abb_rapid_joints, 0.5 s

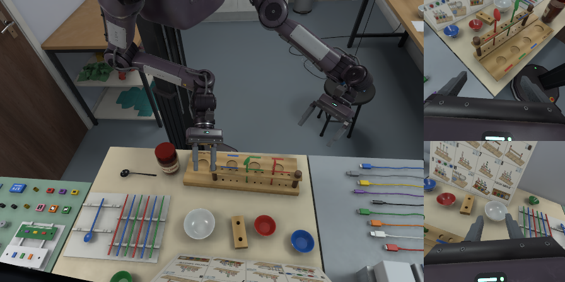R joints -35 -2 -21 107 72 -13 -11, 306 -322 168, 46 -73 -50, -68 -66 33, 44. L joints 41 -15 38 31 -47 -87 -78, 542 -7 158, -24 -66 -71, -94 34 0, 110. Torso joints 945. Base. Camera 623 -640 831, -41 49 -77, 82 57 -9
T_ROB_R: MoveAbsJ [-34.9,-2.0,-20.9,107.2,71.5,-12.7,-10.9], vmax, fine, tool0;
T_ROB_R: g_MoveTo 44.0;
T_ROB_L: MoveAbsJ [40.8,-15.1,37.7,30.9,-46.6,-87.4,-78.2], vmax, fine, tool0;
T_ROB_L: g_MoveTo 110.0;
Set_torso [944.8];
Set_base [0.0,0.0,0.0];

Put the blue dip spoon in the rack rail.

T_ROB_R: MoveAbsJ [-33.9,-7.4,-3.7,115.5,76.6,-27.6,-30.6], vmax, fine, tool0;
T_ROB_L: MoveAbsJ [40.7,-15.2,37.8,31.1,-46.8,-87.5,-78.1], vmax, fine, tool0;
